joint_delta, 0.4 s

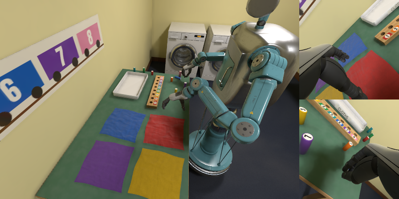R joints -26 34 4 121 21 -54 17, 325 -344 62, 0 0 -100, 100 0 0, 0, tips 15 39 124, 21 54 126, 4 55 125. L joints 22 54 -37 133 25 -82 55, 402 243 193, 0 0 -100, -100 0 0, 96, tips 15 12 123, 21 -106 124, 4 -106 125. Torso joints 396. Base. Camera 421 899 818, 15 -74 -66, -98 -20 1

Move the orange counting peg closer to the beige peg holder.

R574515484503518434510538t500481500i500519500m500519501 B500500500
